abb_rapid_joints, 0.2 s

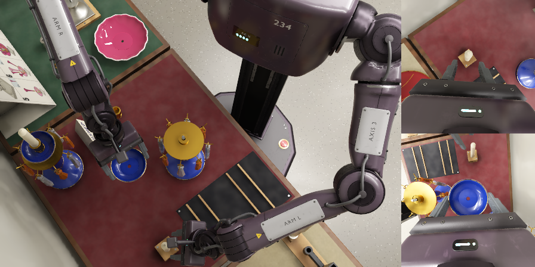R joints 105 61 -122 116 -49 1 -98, 462 -190 280, 18 31 -93, 87 -50 0, 89. L joints 62 21 -90 64 -42 -4 -122, 579 0 127, 20 -46 -87, -91 -40 0, 50. Torso joints 914. Base. Camera 656 92 1387, -30 -13 -95, -44 90 2
T_ROB_R: MoveAbsJ [104.9,60.7,-122.0,115.8,-49.1,1.0,-97.5], vmax, fine, tool0;
T_ROB_R: g_MoveTo 89.2;
T_ROB_L: MoveAbsJ [61.7,21.0,-89.8,63.8,-41.8,-3.7,-122.4], vmax, fine, tool0;
T_ROB_L: g_MoveTo 50.4;
Set_torso [914.1];
Set_base [0.0,0.0,0.0];

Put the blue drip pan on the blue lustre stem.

T_ROB_R: MoveAbsJ [107.3,64.4,-121.9,121.6,-52.1,2.9,-103.8], vmax, fine, tool0;
T_ROB_R: g_MoveTo 79.3;
T_ROB_L: MoveAbsJ [61.7,21.1,-89.8,64.0,-41.8,-3.8,-122.3], vmax, fine, tool0;
